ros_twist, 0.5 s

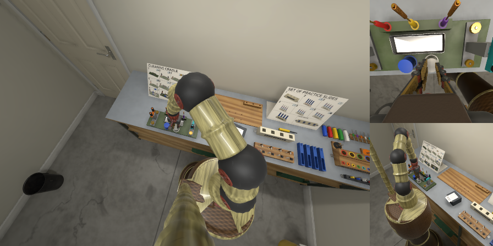R 357 395 83, 0 0 -100, 4 -100 0, 23. Base. Camera 32 216 1017, 37 12 -92, 31 -95 0

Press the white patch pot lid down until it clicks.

twist: {linear: {x: -0.002, y: -0.001, z: -0.015}, angular: {x: 0.00, y: 0.00, z: 0.00}}
gripper: {position: 0.023}
cmd_vel: {linear: {x: 0.000, y: 0.000}, angular: {z: 0.000}}
